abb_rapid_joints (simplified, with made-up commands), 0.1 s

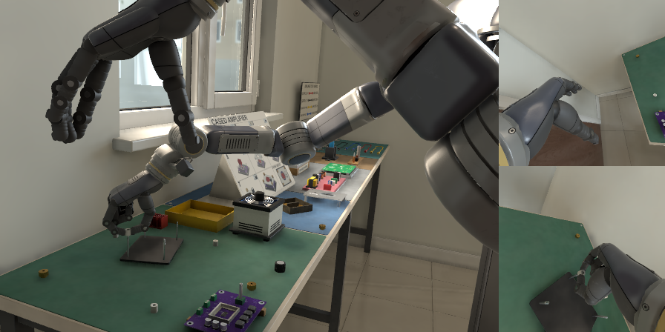R joints 24 58 -69 64 43 -52 12, 658 -88 53, 7 1 -100, 91 41 7, 1, tips 18 34 106, 19 56 108, 7 45 63, -10 42 56, -22 42 51. L joints 56 83 -51 95 65 -97 26, 528 302 327, 0 0 -100, -100 0 0, 96, tips 15 12 123, 21 -106 124, 4 -106 125, -13 -107 122, -28 -104 102. Torso joints 536. Base. Camera 403 720 386, 1 -98 -21, -100 -2 5
T_ROB_R: MoveAbsJ [23.9,58.1,-69.5,64.0,43.5,-51.9,11.9], v10, fine, tool0;
T_ROB_R: g_MoveTo 1.1;
T_ROB_R: Set_thumb [18.0,34.3,106.0];
T_ROB_R: Set_index [18.9,56.0,107.8];
T_ROB_R: Set_middle [6.5,44.9,62.7];
T_ROB_R: Set_ring [-10.3,41.9,56.0];
T_ROB_R: Set_little [-21.9,42.1,51.0];
T_ROB_L: MoveAbsJ [56.3,83.0,-51.4,95.1,64.9,-96.6,26.5], v10, fine, tool0;
T_ROB_L: g_MoveTo 96.0;
T_ROB_L: Set_thumb [15.1,12.0,123.1];
T_ROB_L: Set_index [21.1,-105.7,124.2];
T_ROB_L: Set_middle [4.0,-106.2,125.3];
T_ROB_L: Set_ring [-12.5,-106.9,121.5];
T_ROB_L: Set_little [-28.1,-104.4,102.2];
Set_torso [536.3];
Set_base [0.0,0.0,0.0];

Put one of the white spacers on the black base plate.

T_ROB_R: MoveAbsJ [23.6,57.3,-69.6,63.0,43.0,-50.6,11.7], v60, fine, tool0;
T_ROB_R: g_MoveTo 0.0;
T_ROB_R: Set_thumb [18.1,39.3,103.5];
T_ROB_R: Set_index [19.9,50.3,105.0];
T_ROB_R: Set_middle [6.6,44.9,62.7];
T_ROB_R: Set_ring [-10.5,42.1,55.9];
T_ROB_R: Set_little [-21.4,41.6,51.2];
